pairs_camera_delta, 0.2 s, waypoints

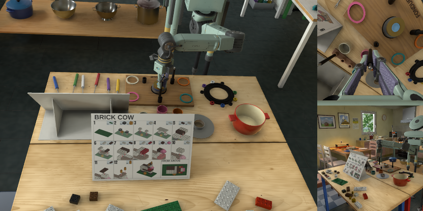R 13 -107 1469, -10 71 70, 66 -48 57, 12. Base. Camera 1139, 9 -70 -71

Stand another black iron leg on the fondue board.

position x=+5 y=-10 z=+28 rotation rx=+0.6 ry=+0.0 rz=+0.0 grip=-12 | base forward=+0 left=+0 turn_left=+0.0
